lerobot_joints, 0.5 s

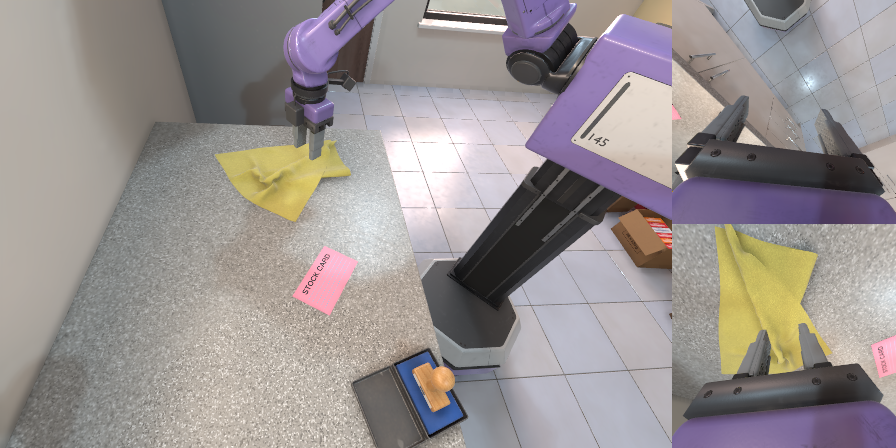R joints 147 23 -28 91 13 -58 -12, 460 -528 90, -1 0 -100, 11 99 0, 41. L joints 138 38 66 107 93 107 -154, 430 124 263, 0 0 -100, 0 100 0, 94. Torso joints 783. Camera 876 -148 537, -52 -34 -78, -65 76 10
{"right_j1.pos": 146.9, "right_j2.pos": 23.0, "right_j3.pos": -28.1, "right_j4.pos": 90.8, "right_j5.pos": 12.8, "right_j6.pos": -58.3, "right_j7.pos": -12.2, "right_grip.pos": 44, "left_j1.pos": 138.2, "left_j2.pos": 37.9, "left_j3.pos": 66.0, "left_j4.pos": 106.7, "left_j5.pos": 93.1, "left_j6.pos": 107.2, "left_j7.pos": -154.0, "left_grip.pos": 100, "t1.pos": 782.6}

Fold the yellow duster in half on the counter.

{"right_j1.pos": 130.8, "right_j2.pos": 22.0, "right_j3.pos": -11.9, "right_j4.pos": 71.7, "right_j5.pos": 11.8, "right_j6.pos": -65.1, "right_j7.pos": -19.7, "right_grip.pos": 44, "left_j1.pos": 138.2, "left_j2.pos": 37.9, "left_j3.pos": 66.0, "left_j4.pos": 106.7, "left_j5.pos": 93.1, "left_j6.pos": 107.2, "left_j7.pos": -154.0, "left_grip.pos": 100, "t1.pos": 782.6}
